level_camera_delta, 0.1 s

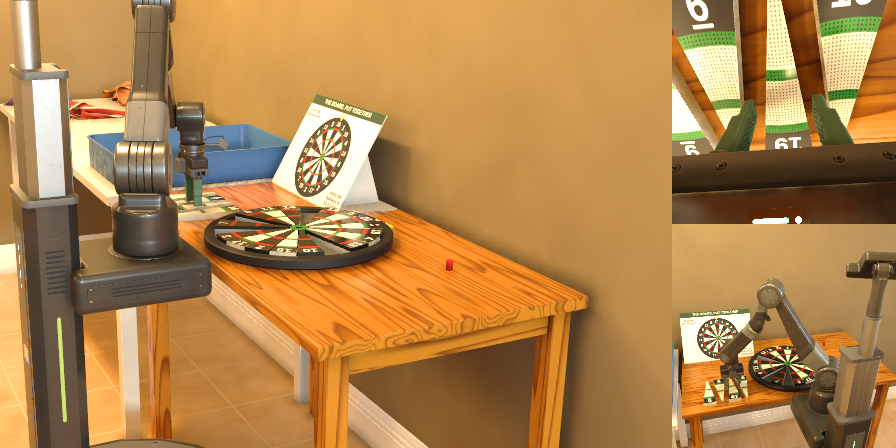R -369 660 2519, 0 100 -1, 47 -1 -88, 54. Base. Camera 700, 1 28 96, 100 -2 0

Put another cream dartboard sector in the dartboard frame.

R500509500 B500500500
